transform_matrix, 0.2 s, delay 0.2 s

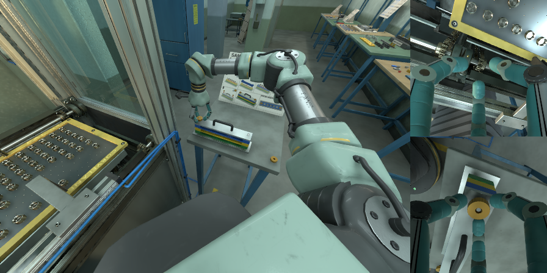R 577 -247 102, 0 0 -100, 47 -88 0, 34, tips 0 -25 146, 21 13 147, -21 12 147. L 349 471 225, 0 0 -100, 100 2 0, 32, tips 0 24 147, 21 -12 147, -20 -12 147. Base. Head -27 47. Camera 97 -34 532, 61 -31 -73, -45 -89 0
right matrix: 0.881 0.472 0.000 0.577 0.472 -0.881 0.001 -0.247 0.000 -0.001 -1.000 0.102; gripper: 0.034; thumb: 0.000 -0.025 0.146; index: 0.021 0.013 0.147; middle: -0.021 0.012 0.147
left matrix: -0.021 1.000 -0.004 0.349 1.000 0.021 -0.003 0.471 -0.003 -0.004 -1.000 0.225; gripper: 0.032; thumb: 0.000 0.024 0.147; index: 0.021 -0.012 0.147; middle: -0.020 -0.012 0.147
base: 0.000 0.000 0.000
head: -0.468 0.821

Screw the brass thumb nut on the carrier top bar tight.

right matrix: 0.313 0.950 -0.002 0.577 0.950 -0.313 0.001 -0.247 0.000 -0.002 -1.000 0.103; index: 0.021 0.012 0.147; middle: -0.021 0.012 0.146
left gripper: 0.031; middle: -0.020 -0.011 0.146
base: 0.000 0.000 0.001
